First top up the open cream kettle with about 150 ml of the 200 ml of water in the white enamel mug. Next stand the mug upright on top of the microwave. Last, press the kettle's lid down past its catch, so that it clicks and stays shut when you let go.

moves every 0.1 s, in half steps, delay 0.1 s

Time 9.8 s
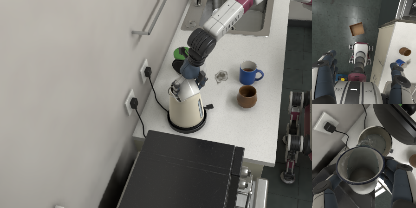C550 R499720456475597507581517556074t500449645i523538646m500540647r477541647e574648501 L668670435500600500404500527126t500576645i523426647m500426647r477426647e745616458

R499498503489500496500
R499498503491500495500
R501498502491500495500
R500500504491500495500
R500500504489500496500
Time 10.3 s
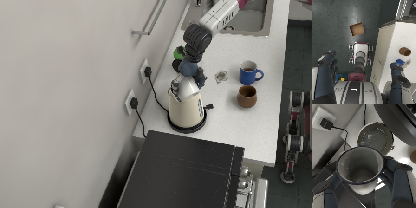C550 R499720457480598498582518554074t500449645i523538646m500540647r477541647e572648507 L668670435500600500404500527126t500576645i523426647m500426647r477426647e745616458

R499500503488500494500
R499502503490500494500
R499500503491500495500
R500500504492500497500
R500500504492500497500
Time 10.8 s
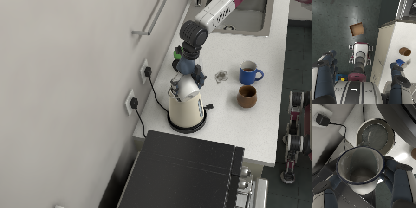C550 R498721457484598490583519552074t500449645i523538646m500540647r477541647e570649511 L668670435500600500404500527126t500576645i523426647m500426647r477426647e745616458

R499500503491500495500
R497500504493500495500
R497502504494500496500
R499502503494500496500
R501500502494500496500e493510517
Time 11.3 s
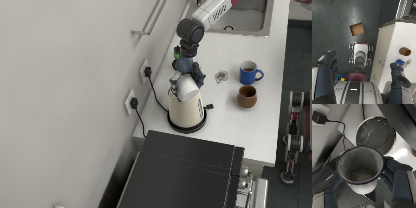C550 R498721458488598482584520551074t500449645i523538646m500540647r477541647e568651516 L668670435500600500404500527126t500576645i523426647m500426647r477426647e745616458

R499500503494500496500e492512520
R499500503495500498500e493508517
hold
R503496496504500503500
R504494494512500507500
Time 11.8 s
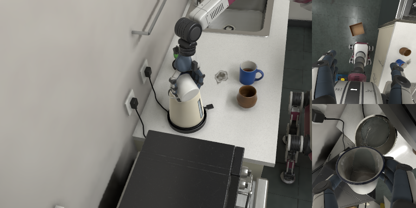C550 R498722458490597478584520550074t500449645i523538646m500540647r477541647e566653519 L668670435500600500404500527126t500576645i523426647m500426647r477426647e745616458

R505492491524500513500
R506492490532500516500
R507492488535500517500
R506494488535500517500
R503496492529500515500
